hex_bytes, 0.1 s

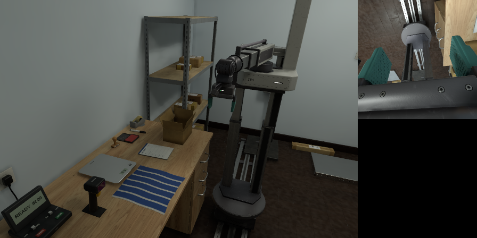R 209 400 1027, 0 100 0, -94 0 35, 94. Base. Camera 1647, 1 42 91, 100 -3 0

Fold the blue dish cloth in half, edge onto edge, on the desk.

80E8008088007F8800000855800800
